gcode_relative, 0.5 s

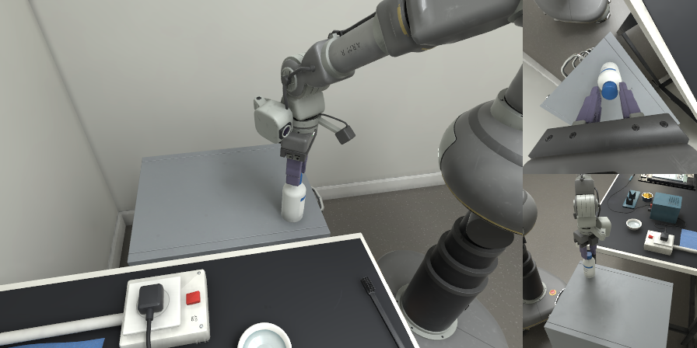R 398 273 76, 0 0 -100, -24 97 0, 34. Camera 161 749 542, 42 -61 -67, -82 -57 1

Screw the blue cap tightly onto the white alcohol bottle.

G91 G1 X0.0 Y0.0 Z7.0 A0.0 B-0.1 C10.0 S34.4
